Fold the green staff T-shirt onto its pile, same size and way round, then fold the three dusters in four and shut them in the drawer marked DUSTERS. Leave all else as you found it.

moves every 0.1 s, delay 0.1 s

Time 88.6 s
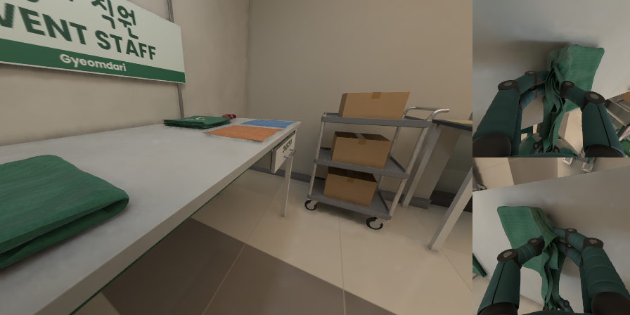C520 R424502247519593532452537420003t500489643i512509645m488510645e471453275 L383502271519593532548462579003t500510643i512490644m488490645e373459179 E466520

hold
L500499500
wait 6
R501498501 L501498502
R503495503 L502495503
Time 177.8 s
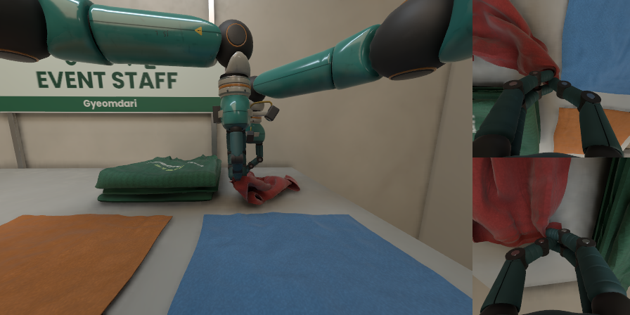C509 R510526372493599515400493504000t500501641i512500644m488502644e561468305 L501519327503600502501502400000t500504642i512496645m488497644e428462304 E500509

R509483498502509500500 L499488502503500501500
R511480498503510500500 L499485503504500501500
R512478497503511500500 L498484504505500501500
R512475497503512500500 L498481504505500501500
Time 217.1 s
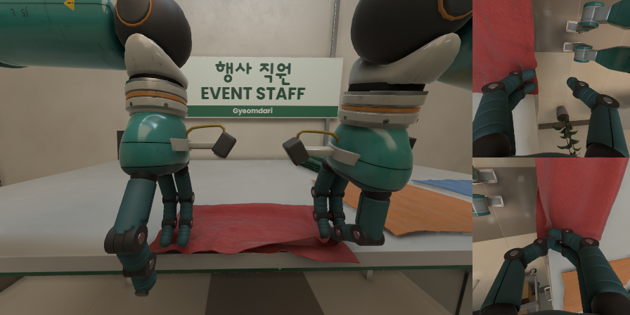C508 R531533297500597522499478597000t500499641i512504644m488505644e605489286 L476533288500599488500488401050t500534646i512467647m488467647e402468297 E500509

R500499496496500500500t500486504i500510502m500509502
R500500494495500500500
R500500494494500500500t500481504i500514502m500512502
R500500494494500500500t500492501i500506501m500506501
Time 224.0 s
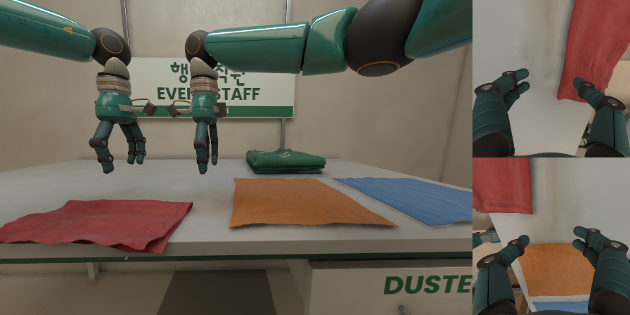C509 R488518341501600501499499600069t500456646i512542646m488543646e555470307 L439518340500600500501500400070t500544646i512457647m488457647e393461284 E500509

B497460500
B498459500
B498460499
B497461499
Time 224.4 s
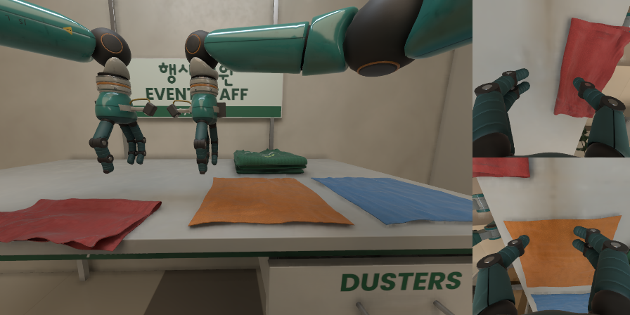C508 R487518340501600501499499600069t500456646i512542646m488543646e555470306 L438518339500600500501500400070t500544646i512457647m488457647e392460283 E500509

B497461500
B497462500
B497464500
B498465500
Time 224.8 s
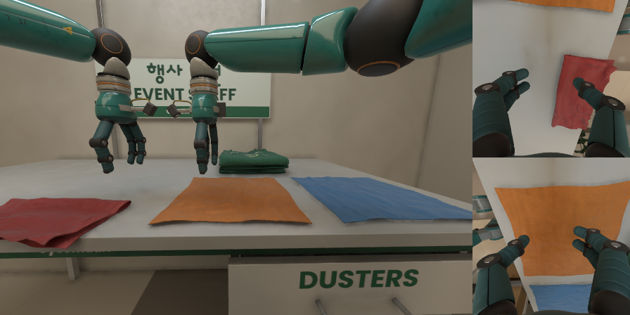C508 R484519340500600501499499600069t500456646i512542646m488543646e552471307 L436519339500600500502500400070t500544646i512457647m488457647e389462283 E500509

B498466500
B498467500
B498468500
B498470500
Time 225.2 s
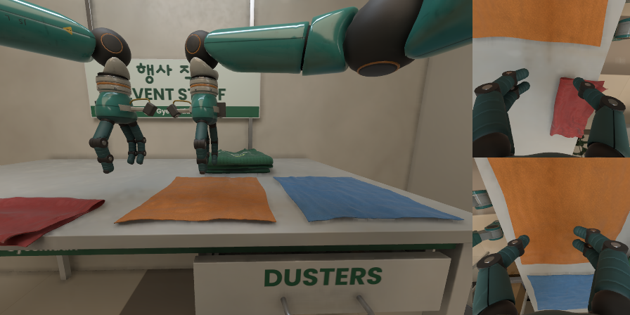C509 R486517340501600501500499600069t500456646i512542646m488543646e553470306 L438517340500600500500500400070t500544646i512457647m488457647e390460284 E500509

B498473500
B498475500
B498476500
B498477500
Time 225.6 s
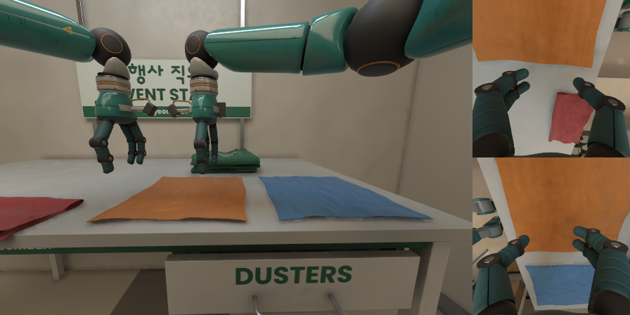C509 R485515340501600501499499600069t500456646i512542646m488543646e552467306 L437515339500600500501500400070t500544646i512457647m488457647e389458283 E500509

B499480500
B499482500
B499485500
B499487500
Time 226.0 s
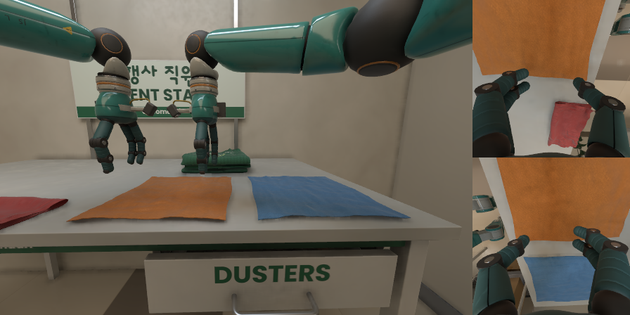C509 R482517341501600501499499600069t500456646i512542646m488543646e549469307 L434517340500600500502500400070t500544646i512457647m488457647e386460283 E500509

L500500500 B499489499
B499492500
B500495500
B500497500
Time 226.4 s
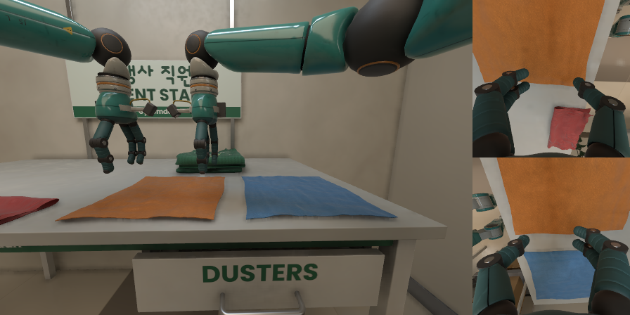C509 R484515339500600501499499600069t500456646i512542646m488543646e550468305 L436515339500600500501500400070t500544646i512457647m488457647e387458283 E500509

hold
hold
hold
hold
hold
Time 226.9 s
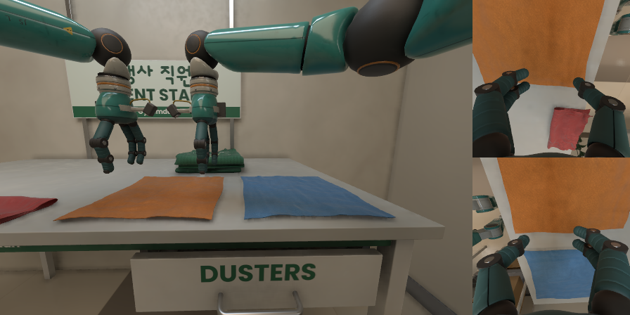C509 R484515339501600501499499600069t500456646i512542646m488543646e550468305 L436515339500600500501500400070t500544646i512457647m488457647e387458283 E500509

R499502503 L499502503
R497504506 L497504506
R495507510 L495507509
R494510513 L494510512
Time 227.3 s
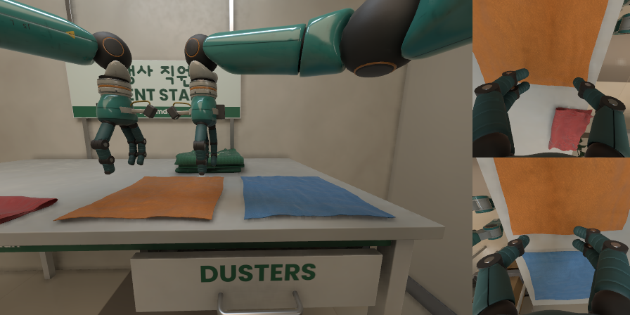C509 R483517342501600500499500600069t500456646i512542646m488543646e547468305 L434517341500600500501500400070t500544646i512457647m488457647e387459283 E500509

R493512513 L494513513
R494514513 L494514513
R495515512 L495515511
R497516510500499500500 L497515510500500500500
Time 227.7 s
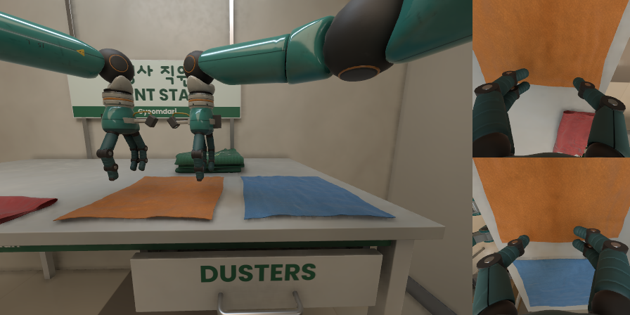C509 R480523347501600500499500600069t500456646i512542646m488543646e540470304 L432523346500600500501500400070t500544646i512457647m488457647e389462286 E500509

R498517509 L498516508
R499517508 L500517507
R499517505 L500518506
R500516503 L500517504
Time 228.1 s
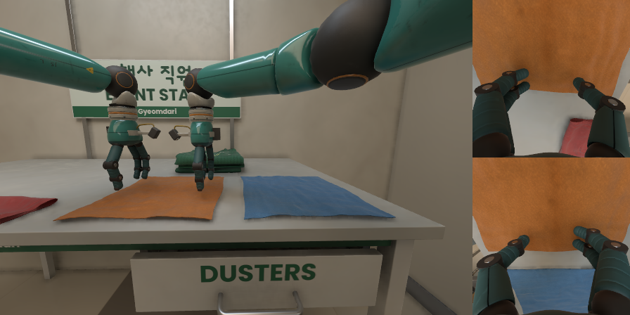C509 R479530351501600500499500600069t500456646i512542646m488543646e536474302 L432530350500600500501500400070t500544646i512457647m488457647e391466288 E500509

R500513502 L500513501
R500508501 L500508500
R500504500 L500504500
hold
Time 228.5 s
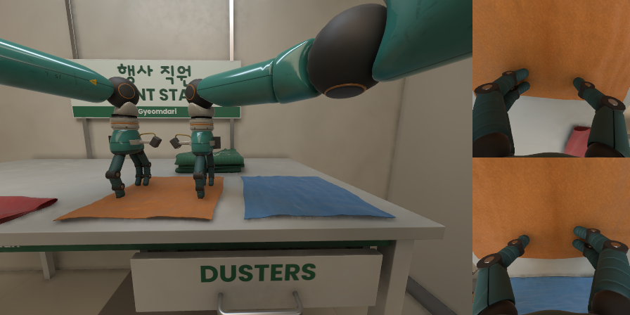C509 R479534351500600500499500600069t500456646i512542646m488543646e536476302 L432534350500600500501500400070t500544646i512457647m488457647e391468288 E500509

hold
R500502500i500501500 L500502500
R500503500 L500503500
hold
hold
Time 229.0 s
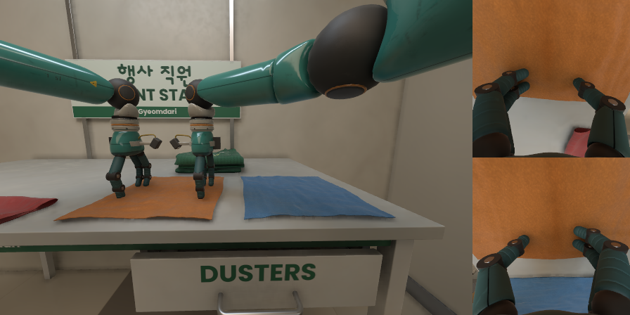C509 R479534351500600501499499600069t500456646i512543646m488543646e536476302 L432535350500600500501500400070t500544646i512457647m488457647e391468288 E500509

Rt500503500i500497500m500497500 Lt500497500i500503500m500503500
Rt500509499i500493500m500493500 Lt500489498i500508499m500508499
Rt500516498i500488499m500488499 Lt500481497i500514498m500514498
Rt500515498i500488499m500488499 Lt500482497i500515498m500515498
Rt500512498i500489499m500489499 Lt500488498i500512499m500512499
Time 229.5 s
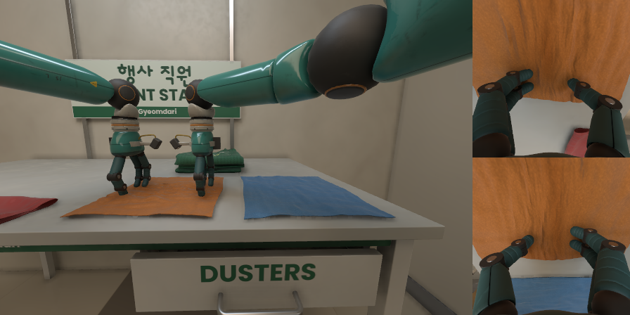C509 R479534351500600501499499600047t500469644i512533645m488533646e536476302 L432535350500600500501500400043t500528644i512469645m488469645e391468288 E500509

R500501499t500506500i500492500m500492500 Lt500494500
Rt500502500i500496500m500496500 Lt500499501m500503501
Rt500496501i500502501m500502501 Lt500506502i500497501m500497501
Rt500491501i500507501m500507501 Lt500511502i500491502m500491502
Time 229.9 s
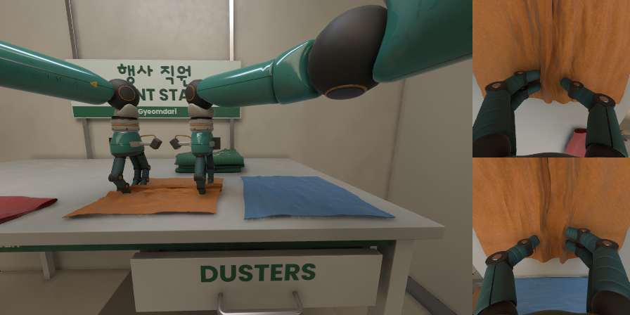C509 R479534351500600501499499600036t500474644i512527645m488527645e536476302 L432535350500600500501500400033t500524644i512475645m488475645e391468288 E500509

Rt500490502i500508501m500508501 Lt500512501i500490501m500490501
Rt500492501i500508501m500508501 Lt500511501i500492501m500491501
Rt500494501i500507501m500507501 Lt500508500m500493500
Rt500495501m500506501 Lt500506500
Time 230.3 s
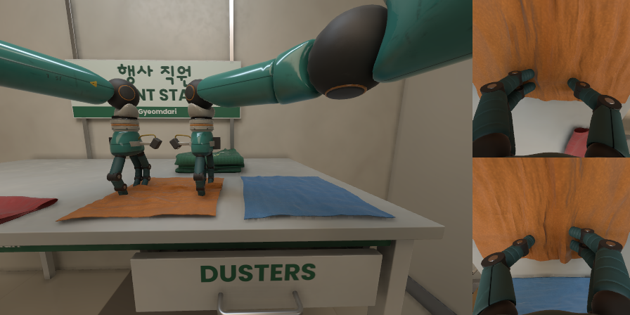C509 R479534351500600501499499600054t500464645i512535646m488535646e536476302 L432535350500600500501500400055t500537645i512466646m488465646e391468288 E500509

Ri500504501 Lt500504500m500496500
Rt500503500i500498500m500498500 Lt500497500i500503500m500502500
Rt500513498i500490499m500490499 Lt500485498i500510498m500511498
Rt500523495i500482497m500482497 Lt500475494i500518496m500519496
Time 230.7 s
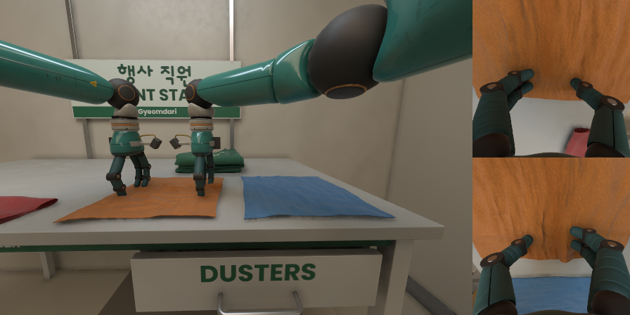C509 R479534351500600501499499600052t500465645i512534646m488534646e536476302 L432535350500600500501500400052t500535645i512468646m488466646e391468288 E500509

Rt500525492i500480495m500479495 Lt500473492i500520495m500521495
Rt500518495i500484497m500484497 Lt500482495i500515497m500516497
Rt500506499i500492499m500492499 Lt500514505i500489503m500490503
Rt500498503i500498502m500498502
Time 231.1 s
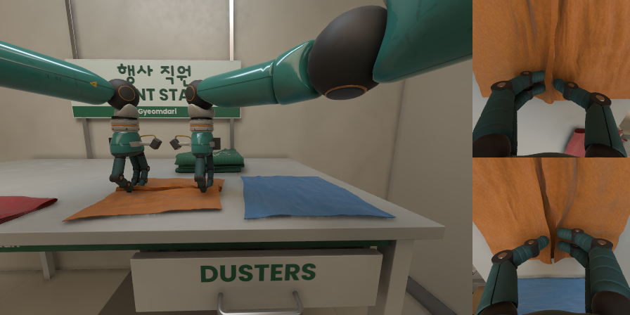C509 R479534351500600500499500600008t500489639i512515643m488515643e536476302 L432535350500600500501500400013t500514640i512484643m488483643e391468288 E500509

Rt500495504i500502502m500502502 Lm500486504
Rt500495503i500502502m500502502 Lt500508502
Rt500496503 Lt500505501
Ri500502502m500502502 L500500500
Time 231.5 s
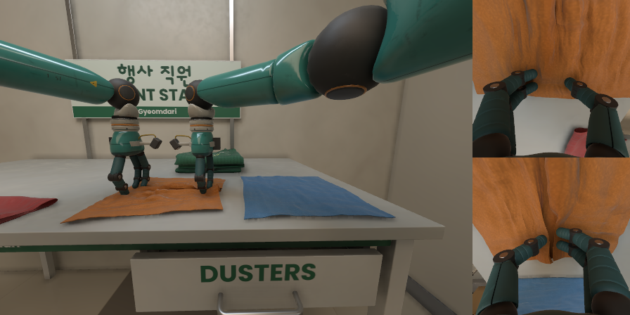C509 R479534351500600500499500600015t500484644i512516645m488516645e536476302 L432535350500600500501500400043t500530645i512470646m488471647e391468288 E500509

Rt500498501m500502501 Lm500498500
Rm500501501 Lt500503500
Lt500499500i500501500m500501500
Rt500497501i500503501m500503501 L500499500t500494499i500503500m500505499
Rt500493501i500507501m500507501 L500497500t500490498i500506499m500508499
Rt500491501i500509501m500509501 L500496501t500489498i500507499m500508499
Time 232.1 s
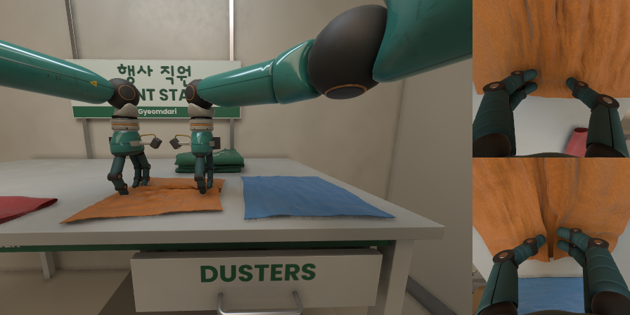C509 R479534351500600500499500600018t500482645i512517646m488517646e536476302 L432534350500600500501500400041t500529645i512471646m488472646e391468288 E500509

Rt500492501i500509501m500508501 L500497501t500503501i500498501m500497501
Rt500490500i500511500m500510500 Li500496501
Rt500491500i500510500m500509500
Ri500509500m500509500
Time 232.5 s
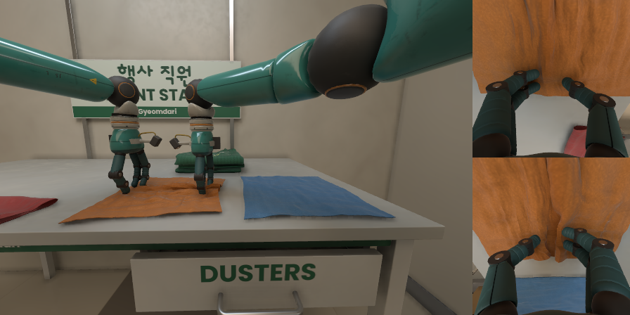C509 R479534351500600500499500600037t500472645i512526646m488526646e536476302 L432533350500600500501500400040t500529645i512472647m488472647e391467288 E500509

Rt500496500
R500500500t500501500i500501500m500501500
Rt500508499i500494499m500493499
Rt500513497i500489498m500488498
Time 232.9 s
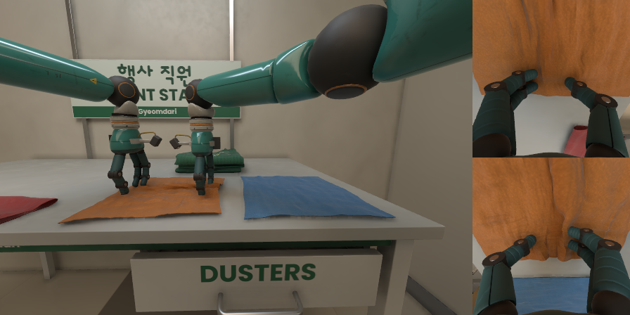C509 R479534351500600500499500600046t500468645i512532646m488531646e536476302 L432533350500600500501500400042t500530646i512471647m488471647e391467288 E500509

Rt500513497i500489498m500489498
Rt500510498i500491499m500491499
Ri500494500m500494500
Rt500501501i500497501m500497501
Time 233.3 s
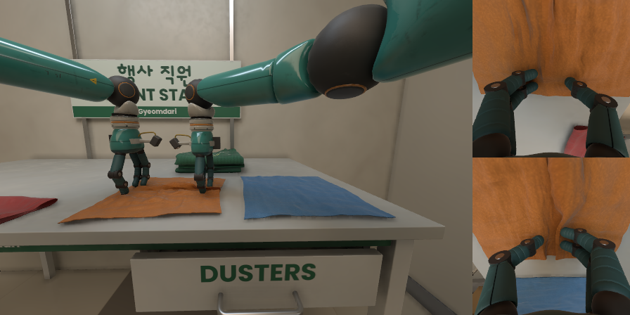C509 R479534351500600500499500600020t500482642i512520644m488519644e536476302 L432533350500600500501500400042t500530646i512471647m488471647e391467288 E500509

Rt500499502
Rt500498502
hold
Ri500500501
Rt500499501
R500501500t500497501i500502501m500503501
R500503500t500496501i500504501m500504501
Rt500487501i500513501m500514501
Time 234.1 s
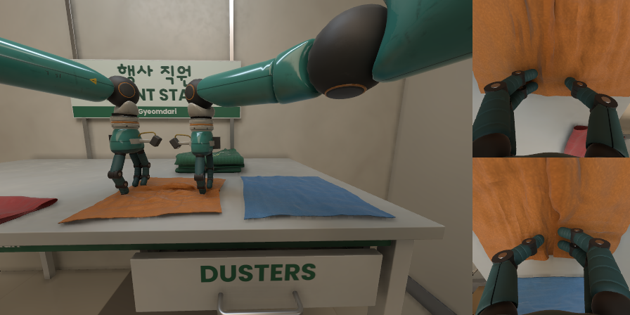C509 R479534351500600501499499600022t500479645i512518646m488518646e536476302 L432533350500600500501500400043t500530646i512471647m488471647e391467288 E500509

Rt500488500i500515501m500515501
Ri500516501m500516501
Rt500494500i500513501m500512501
Ri500510500m500510500
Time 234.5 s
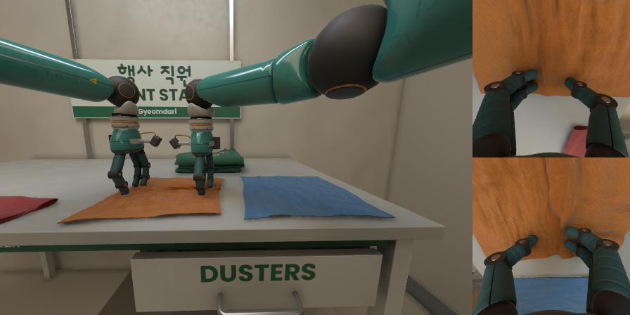C509 R479534351500600501499499600047t500468645i512532646m488532646e536476302 L432533350500600500501500400043t500530646i512471647m488471647e391467288 E500509

Rt500494500i500509500m500510500
Rt500495500i500508500m500508500
Rt500492500i500508500m500508500
Rt500496500i500507500m500506500
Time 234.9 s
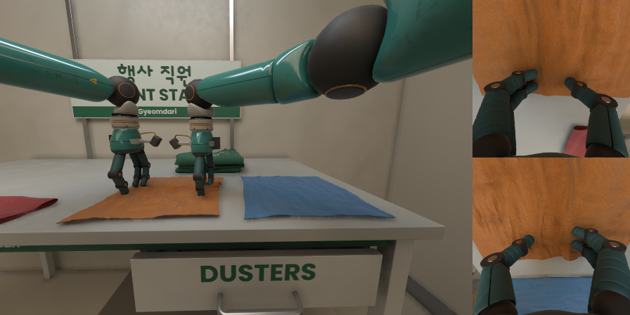C509 R479534351500600501499499600061t500462645i512541646m488541646e536476302 L432533350500600500501500400043t500530646i512471647m488471647e391467288 E500509

Rt500494500i500508500m500507500
Rt500494500
Rt500491500i500508500m500507500
Rt500490500i500508500m500506500
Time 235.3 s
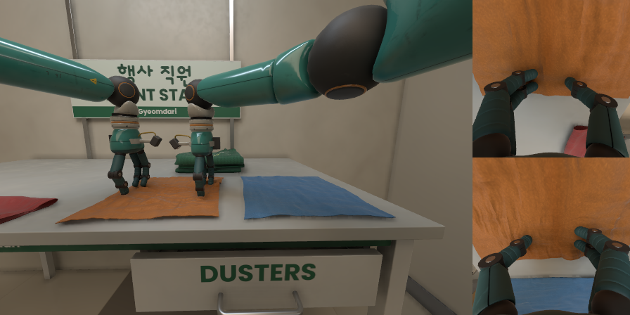C509 R479534351500600501499499600068t500460645i512545646m488546646e536476302 L432533350500600500501500400043t500530646i512471647m488471647e391467288 E500509

Rt500490500
Rt500490500i500505500
Rt500488500i500506500m500505500
Rt500488500m500504500
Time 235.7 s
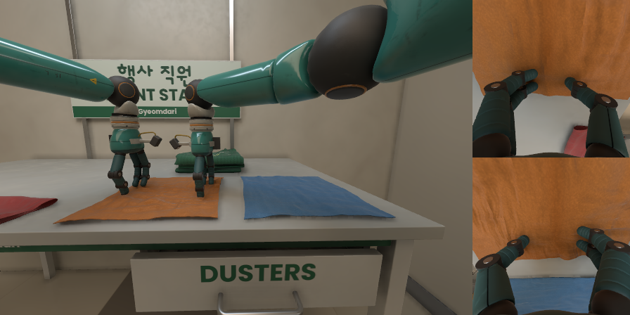C509 R479534351500600501499499600080t500452645i512550646m488549646e536476302 L432533350500600500501500400043t500530646i512471647m488471647e391467288 E500509

Rt500490500i500505501m500503501
Ri500503501
Rt500501500i500498500m500499500
Rt500513500i500490500m500492500
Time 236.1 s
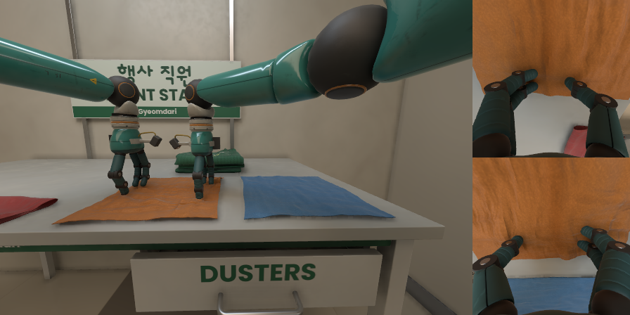C509 R479534351500600501499499600089t500446645i512553647m488550647e536476302 L432533350500600500501500400043t500530646i512471647m488471647e391467288 E500509

Rt500523499i500483500m500484500
Rt500529497i500478499m500478499
Rt500518497i500485499m500485499
Rt500513497i500486498m500486498
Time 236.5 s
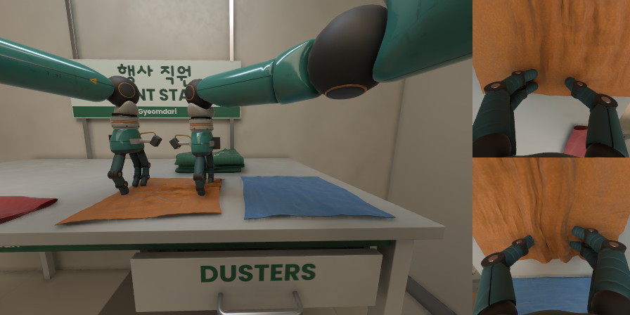C509 R479534351500600501499499600042t500474643i512533646m488532646e536476302 L432533350500600500501500400043t500530646i512471647m488471647e391467288 E500509

Rt500506499i500490499m500490499
Rt500502501i500493500m500494500
Rt500499502i500497501
hold
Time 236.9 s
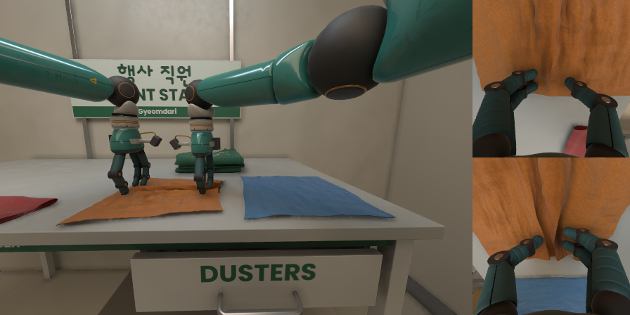C509 R479534351500600501499499600030t500477644i512525646m488523646e536476302 L432533350500600500501500400043t500530646i512471647m488471647e391467288 E500509

Rm500500501
Rt500499501
Rt500498501i500500501
R500501500
R500497500t500496501i500502501m500503501
R500493500t500493501i500505501m500506501
R500488500500500501500t500488501i500510501m500512501
R500487500t500494500i500505500m500506500
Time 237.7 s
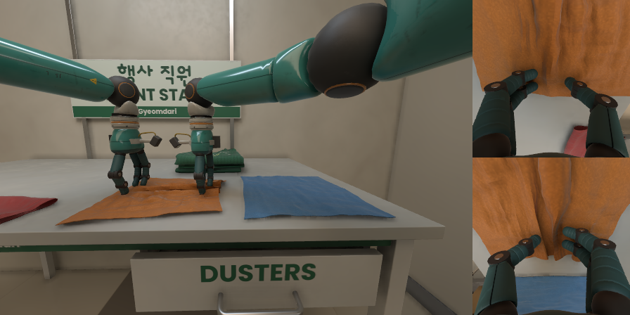C509 R479532351500600500499500600038t500472645i512528647m488527647e536475302 L432533350500600500501500400043t500530646i512471647m488471647e391467288 E500509

R500488500t500489500i500510500m500511500
R500490500t500496500i500504500m500504500
R500492500t500489500i500511500m500511500
R500494500t500496500i500504500m500504500
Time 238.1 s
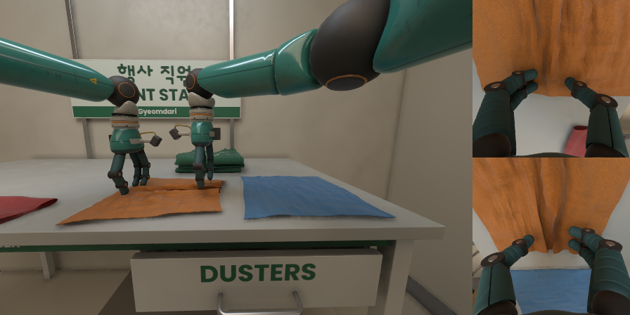C509 R479527351500600500499500600057t500463646i512536647m488537647e537473303 L432533350500600500501500400043t500530646i512471647m488471647e391467288 E500509

Rt500489500i500511500m500511500
Rt500483500i500517500m500517500
Rt500484500i500516500
Ri500511499
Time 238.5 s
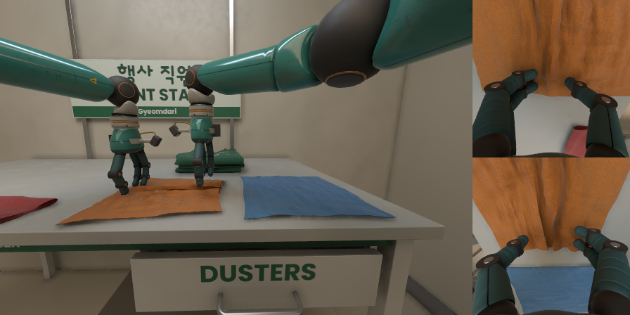C509 R479526351500600500499500600086t500448646i512551647m488551647e537472303 L432533350500600500501500400043t500530646i512471647m488471647e391467288 E500509

R500499500
hold
hold
R500502499t500501500i500499500m500500499
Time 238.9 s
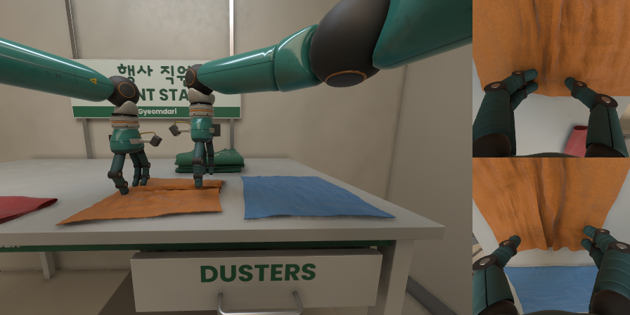C509 R479526351500600500499500600099t500441646i512558647m488557647e537472303 L432533350500600500501500400043t500530646i512471647m488471647e391467288 E500509

R500503498t500503500i500496500m500497500
R499504497t500507501i500495501
R498505496t500503500i500497500m500497500
R499507496t500503500i500496500m500496500
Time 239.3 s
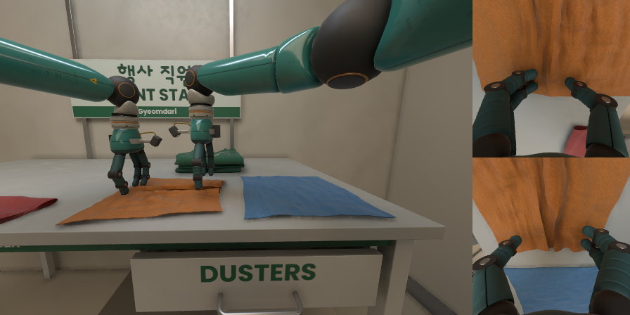C509 R479527350500600500499500600092t500446646i512554647m488555647e537473303 L432533350500600500501500400043t500530646i512471647m488471647e391467288 E500509

R499508497i500496500m500496500
R499508498i500496500m500495500
R499509498t500502500i500496500m500496500
R500509499t500503500
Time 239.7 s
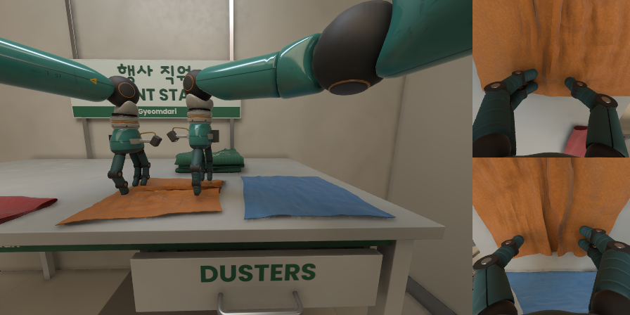C509 R478530349500600500499500600086t500447646i512550647m488550647e538475303 L432533350500600500501500400043t500530646i512471647m488471647e391467288 E500509

R500509500t500499500i500499500m500499500
R500507500t500506500i500495500m500494500
R500506500t500502500i500499500m500499500
Rt500505500i500496500m500496500
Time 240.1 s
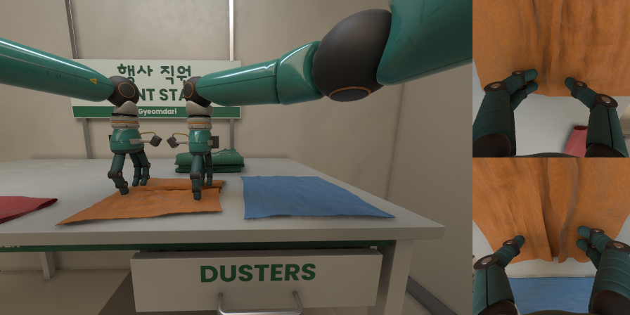C509 R478534348500600500499500600079t500450646i512547647m488547647e538477303 L432533350500600500501500400043t500530646i512471647m488471647e391467288 E500509

Rt500499500i500502500m500502500
Rm500503500
Ri500503500
Rt500499499m500503500
Rt500496499i500505500m500505500
Rt500495499i500505500m500505500
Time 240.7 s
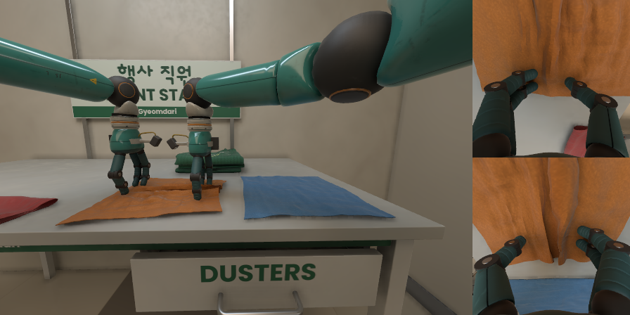C509 R478534349500600501499499600082t500450645i512549647m488549646e538477303 L432533350500600500501500400043t500530646i512471647m488471647e391467288 E500509

Rt500497500i500505500m500505500
hold
Rt500498501i500505500m500505500
Rt500498500i500505500m500505500
Rt500498500
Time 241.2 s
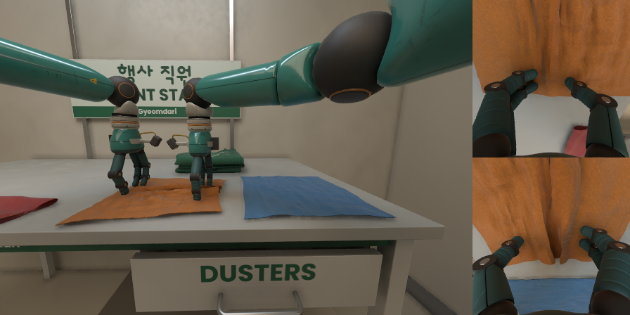C509 R478534349500600501499499600092t500446646i512555647m488555647e538477303 L432533350500600500501500400043t500530646i512471647m488471647e391467288 E500509

hold
Rt500495500i500505500m500504500
Rt500495500m500504500
Rt500495500
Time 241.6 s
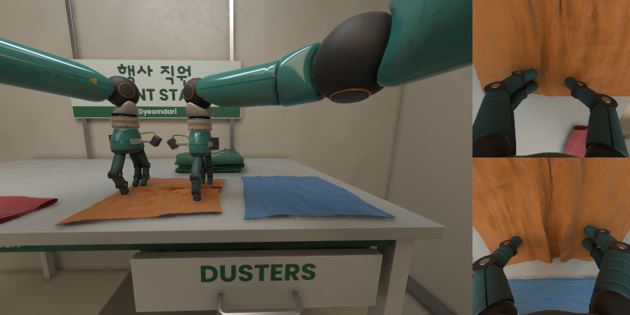C509 R478534349500600501499499600101t500442645i512560647m488560647e538477303 L432533350500600500501500400043t500530646i512471647m488471647e391467288 E500509

hold
Rt500494500i500503500m500503500
Rm500503500
Rt500493499i500505499m500505499
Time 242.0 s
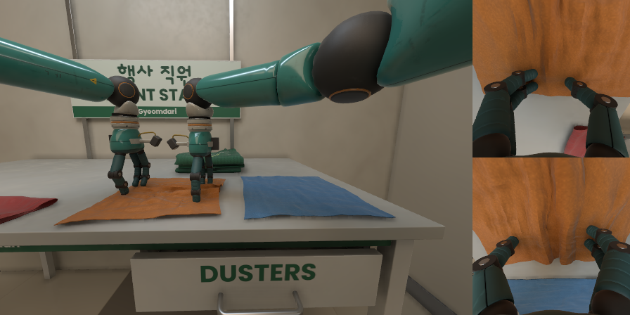C509 R478534349500600500499500600110t500436645i512563647m488563647e538477303 L432533350500600500501500400043t500530646i512471647m488471647e391467288 E500509

Rt500494499i500505499m500505499
Ri500503499m500503500
Ri500499501m500500501
Rt500497500i500501501m500501501
